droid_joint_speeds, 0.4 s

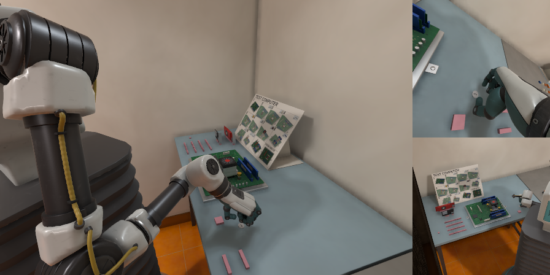R joints -22 15 114 -21 -78 71, 288 -381 27, 0 0 -100, 48 -88 0, 17, tips 17 25 106, 17 70 107, 6 43 75, -10 41 66, -21 39 60. Torso joints 424. Base. Camera -121 -555 510, 75 53 -41, 56 -83 -6

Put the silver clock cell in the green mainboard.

[0.01, -0.05, -0.20, -0.06, 0.19, 0.05, 0.82, 0.000, 0.000, 0.000, 0.000, 0.000, 0.000, 0.000, 0.000, 0.000, 0.000, 0.000, 0.000, 0.000, 0.000, 0.000, 0.000, 0.000, 0.000, 0.000]
